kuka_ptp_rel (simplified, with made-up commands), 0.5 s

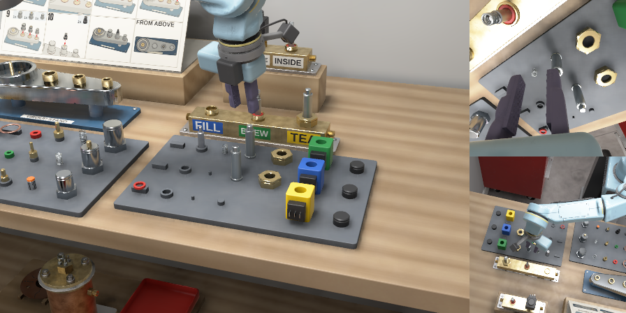R joints 7 72 -72 71 50 88 99, 603 -393 96, 17 -6 -98, -34 -94 0, 26. Torso joints 502. Camera -237 -680 496, 82 31 -49, 34 -94 -3

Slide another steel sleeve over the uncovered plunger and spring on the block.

PTP_REL {A1 0.39, A2 -3.54, A3 0.61, A4 14.64, A5 2.59, A6 -3.89, A7 -11.96}
